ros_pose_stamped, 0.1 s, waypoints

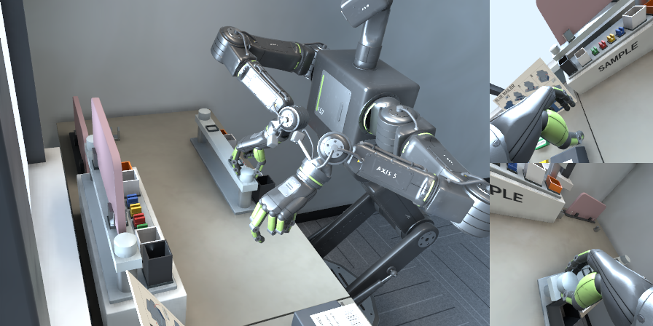R 333 6 131, 0 0 -100, 74 -67 -1, 32, tips 15 22 124, 26 68 125, 7 71 125, -10 43 56, -22 42 51. L 413 362 224, 0 1 -100, -99 -13 0, 51, tips 15 -14 124, 24 -80 125, 6 -80 125, -10 -41 66, -21 -39 60. Base. Camera 793 1056 879, -33 -78 -53, -94 33 10
right_pose: {position: {x: 0.3335, y: 0.0058, z: 0.1314}, orientation: {x: -0.913, y: -0.408, z: 0.001, w: 0.003}}
right_gripper: {position: 0.0322}
right_thumb: {thumb_x: 0.0151, thumb_y: 0.0222, thumb_z: 0.1242}
right_index: {index_x: 0.0260, index_y: 0.0681, index_z: 0.1252}
right_middle: {middle_x: 0.0075, middle_y: 0.0707, middle_z: 0.1251}
right_ring: {ring_x: -0.0103, ring_y: 0.0429, ring_z: 0.0560}
right_little: {little_x: -0.0220, little_y: 0.0418, little_z: 0.0509}
left_pose: {position: {x: 0.4128, y: 0.3618, z: 0.2235}, orientation: {x: -0.751, y: 0.661, z: 0.004, w: 0.003}}
left_gripper: {position: 0.0508}
left_thumb: {thumb_x: 0.0151, thumb_y: -0.0139, thumb_z: 0.1245}
left_index: {index_x: 0.0239, index_y: -0.0799, index_z: 0.1251}
left_middle: {middle_x: 0.0062, middle_y: -0.0795, middle_z: 0.1254}
left_ring: {ring_x: -0.0097, ring_y: -0.0405, ring_z: 0.0655}
left_little: {little_x: -0.0214, little_y: -0.0391, little_z: 0.0596}
base: {forward: 0.0000, left: 0.0000, turn_left: 0.000}

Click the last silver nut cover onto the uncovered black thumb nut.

right_pose: {position: {x: 0.3337, y: 0.0061, z: 0.1342}, orientation: {x: -0.913, y: -0.408, z: 0.000, w: -0.002}}
right_gripper: {position: 0.0397}
right_thumb: {thumb_x: 0.0150, thumb_y: 0.0171, thumb_z: 0.1244}
right_index: {index_x: 0.0260, index_y: 0.0729, index_z: 0.1255}
right_middle: {middle_x: 0.0072, middle_y: 0.0754, middle_z: 0.1253}
right_ring: {ring_x: -0.0097, ring_y: 0.0417, ring_z: 0.0561}
right_little: {little_x: -0.0213, little_y: 0.0410, little_z: 0.0517}
left_pose: {position: {x: 0.4117, y: 0.3620, z: 0.2238}, orientation: {x: -0.751, y: 0.661, z: 0.004, w: 0.003}}
left_gripper: {position: 0.0520}
left_thumb: {thumb_x: 0.0146, thumb_y: -0.0123, thumb_z: 0.1240}
left_index: {index_x: 0.0240, index_y: -0.0800, index_z: 0.1252}
left_middle: {middle_x: 0.0062, middle_y: -0.0805, middle_z: 0.1257}
left_ring: {ring_x: -0.0098, ring_y: -0.0405, ring_z: 0.0652}
left_little: {little_x: -0.0210, little_y: -0.0392, little_z: 0.0591}
base: {forward: 0.0004, left: -0.0003, turn_left: -0.001}
